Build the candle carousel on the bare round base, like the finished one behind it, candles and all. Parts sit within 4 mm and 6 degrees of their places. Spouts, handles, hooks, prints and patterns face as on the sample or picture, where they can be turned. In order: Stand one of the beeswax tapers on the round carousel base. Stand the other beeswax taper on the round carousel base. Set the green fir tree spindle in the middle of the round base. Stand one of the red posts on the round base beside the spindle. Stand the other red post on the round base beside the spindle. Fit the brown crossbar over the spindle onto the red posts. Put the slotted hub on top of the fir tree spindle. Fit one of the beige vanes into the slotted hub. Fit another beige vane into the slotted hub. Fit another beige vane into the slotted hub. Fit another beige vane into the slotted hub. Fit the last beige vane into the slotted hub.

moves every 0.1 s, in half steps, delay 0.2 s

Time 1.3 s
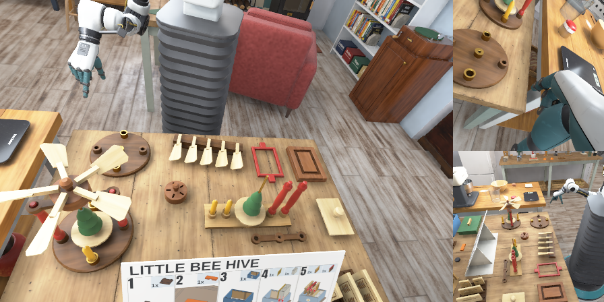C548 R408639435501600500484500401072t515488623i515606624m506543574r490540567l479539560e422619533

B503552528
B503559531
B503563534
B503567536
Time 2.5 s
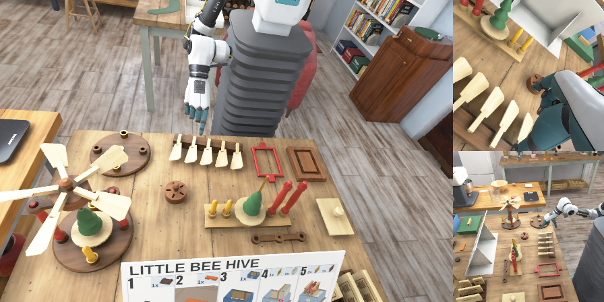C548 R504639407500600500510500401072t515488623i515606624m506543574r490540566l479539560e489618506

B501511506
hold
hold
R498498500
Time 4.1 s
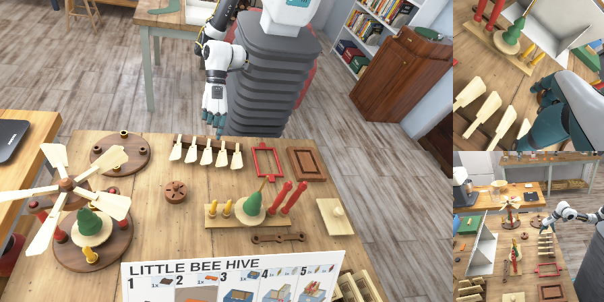C548 R515638402500600500511500401062t515493624i515597626m506543574r490540566l479539560e502619500

R503482380500514502500t500505498i500487500
R503480374500516502500t500509499i500487500
R505482374498516502500t500511500i500495500
R505488378498516502500t500506500
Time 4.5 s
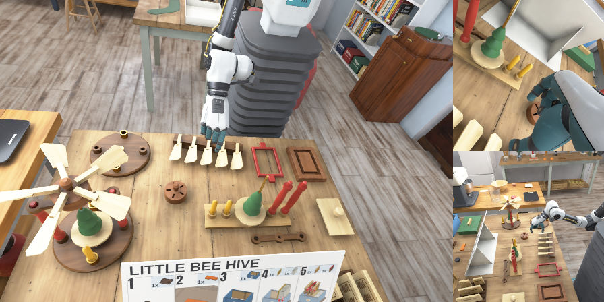C548 R516636380500600500502500400042t515505624i515581625m506543574r490540566l479539560e512620480

R506496382498518502500t500507500i500492499m500500499r500500499l500500499
R506514390498516502500t500502500i500498500m500501500r500501500l501500500
R506530400498514502500t500504500r500500501
R506546422498512500500t500509499i500493499m500500499r500500499l500500499
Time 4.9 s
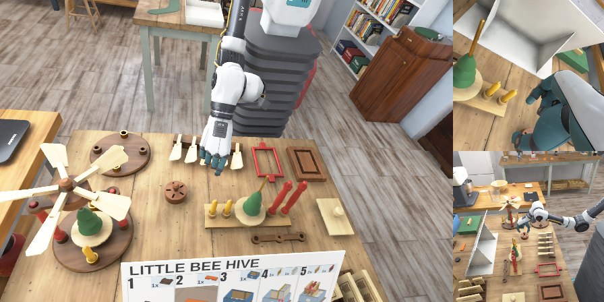C548 R517635356500600501491501400028t515515624i515574625m506543574r490540566l478539559e522612457

R505548444498510500500t501519497i502481496m500500497r500500497l500500497
R501542470498506500500t500499500i500502500m500500501r499500500l500500501
R498528486498504500500m500500502r500500501l500500501
R498514496r500500502
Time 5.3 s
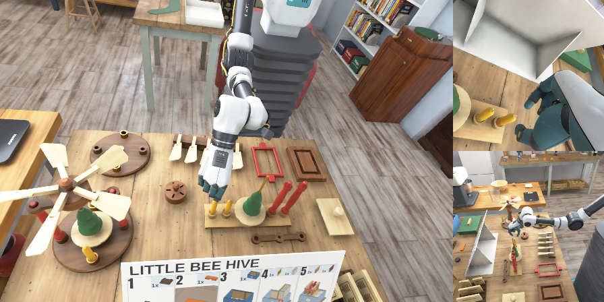C548 R518644341500600501484501401010t516528623i517563623m506544572r490540564l479539558e528603444

R500502500
Rt500499500
hold
hold
hold
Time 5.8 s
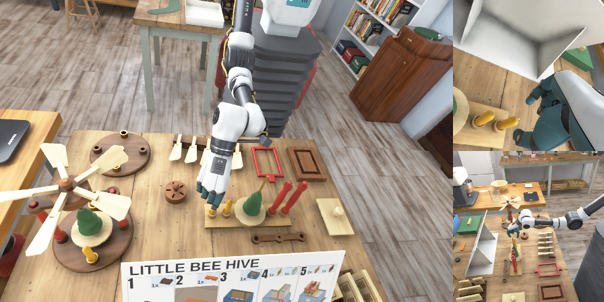C548 R517647339500600500482501402026t515518624i516575625m506544574r490540566l479539559e528602443

hold
R502494504
R502492504
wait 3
R504510504t500505500i499496500
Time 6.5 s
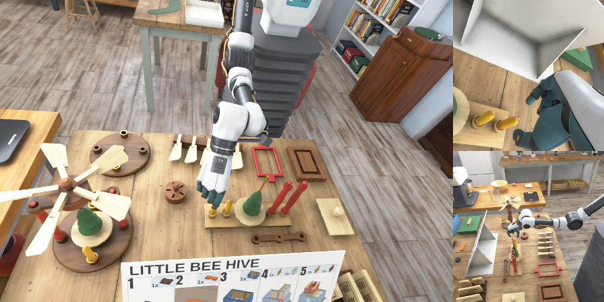C548 R518646339500600500482500402027t515518624i516575625m506544574r490540566l479539559e528602443

R504526504
R504538504
R504536504t500504500i500496500
R504528504i500496500
R502518504t500503500i500496500
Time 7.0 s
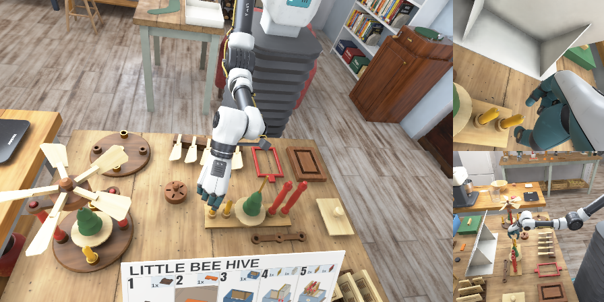C548 R518650340500600500483501402021t515522624i515572625m506544574r490540566l479539559e529602443

Rt500503500i500496500
Rt500503500i500496500
Rt500503500i500496500
Rt500504500i500496500
